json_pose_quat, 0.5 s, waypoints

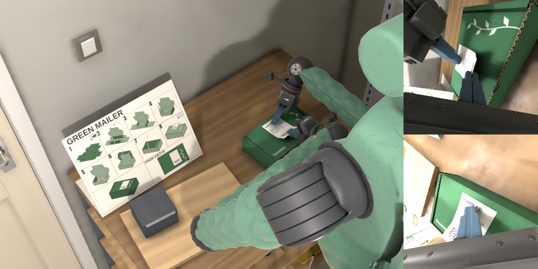R 708 -156 92, -11 55 -83, 66 -58 -48, 0. L 623 -169 103, 80 16 -58, -57 -11 -81, 0. Base. Camera -336 614 1515, 60 -28 -75, -49 -87 -7
{"right": {"position": [0.708, -0.156, 0.092], "rotation": [0.291, -0.886, -0.357, -0.052], "gripper": 0.000}, "left": {"position": [0.623, -0.169, 0.103], "rotation": [0.355, -0.689, 0.563, -0.288], "gripper": 0.000}, "base": [0.000, 0.000, 0.000]}

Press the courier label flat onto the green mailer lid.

{"right": {"position": [0.709, -0.157, 0.083], "rotation": [0.289, -0.887, -0.356, -0.052]}, "left": {"position": [0.622, -0.170, 0.104], "rotation": [0.353, -0.689, 0.564, -0.288]}}
